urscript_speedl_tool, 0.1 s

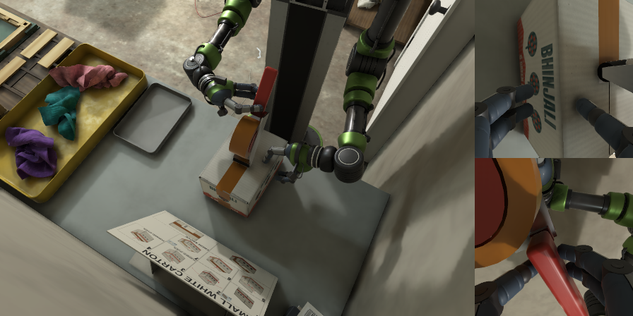R 55 725 510, 91 -9 -40, 40 32 86, 17, tips 0 -19 145, 12 12 146, -12 19 147. L 104 915 408, -57 82 8, -66 -51 56, 45, tips 0 33 146, 12 -30 147, -12 -30 147. Base. Camera 1062, -1 90 44, 100 1 0

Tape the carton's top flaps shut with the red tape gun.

speedl(in_tool([-0.027, 0.119, 0.017, 0.01, -0.01, -0.09]), a=5) # right
rq_move(251) # right
set_thumb([0.000, 0.000, 0.000]) # right
set_index([0.000, 0.000, 0.000]) # right
set_middle([0.000, 0.000, 0.000]) # right
speedl(in_tool([0.000, 0.000, 0.000, 0.00, 0.00, 0.00]), a=5) # left
rq_move(193) # left
set_thumb([0.000, 0.000, 0.000]) # left
set_index([0.000, 0.000, 0.000]) # left
set_middle([0.000, 0.000, 0.000]) # left
set_base([0.000, 0.000, 0.00])
